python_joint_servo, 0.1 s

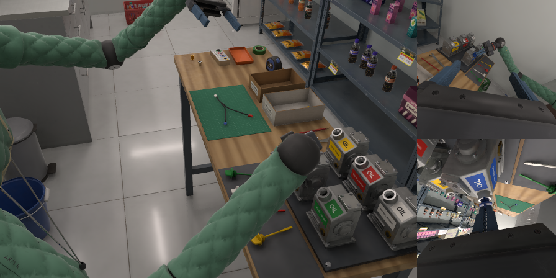R joints 49 38 -30 90 -93 71 108, 927 -237 1005, 36 74 -57, -87 4 -50, 4. L joints 57 35 -29 105 -83 66 -2, 817 95 1218, 25 -92 -30, -88 -35 33, 110. Torso joints 630. Camera 537 -927 1630, 18 77 -62, 97 -23 0
right.servo_j([0.862, 0.670, -0.520, 1.579, -1.626, 1.242, 1.881])
right.gripper.move(0.004)
left.servo_j([0.995, 0.607, -0.504, 1.838, -1.454, 1.144, -0.037])
left.gripper.move(0.110)
torso.move(0.630)

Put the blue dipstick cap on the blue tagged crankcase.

right.servo_j([0.832, 0.675, -0.502, 1.609, -1.653, 1.182, 1.950])
right.gripper.move(0.000)
